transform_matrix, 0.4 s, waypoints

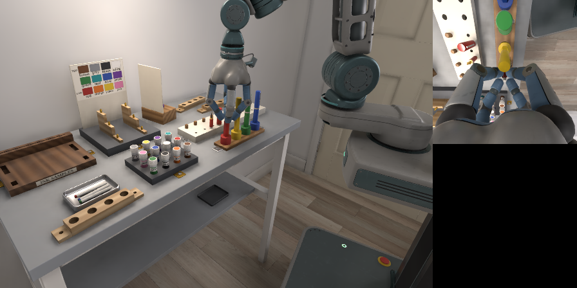R 495 186 101, 0 0 -100, -52 85 0, 16, tips 0 -17 157, 16 0 157, 0 17 158, -18 0 157. Base. Camera 173 850 408, 41 -77 -48, -87 -49 4
matrix: -0.853 -0.523 0.004 0.495 -0.523 0.853 0.003 0.186 -0.005 0.000 -1.000 0.101; gripper: 0.016; thumb: 0.000 -0.017 0.157; index: 0.016 0.000 0.157; middle: 0.000 0.017 0.158; ring: -0.018 0.000 0.157
base: 0.000 0.000 0.000

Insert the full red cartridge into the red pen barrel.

matrix: -0.853 -0.522 0.004 0.496 -0.522 0.853 0.003 0.185 -0.005 0.000 -1.000 0.110; index: 0.018 0.000 0.157; ring: -0.018 0.000 0.158
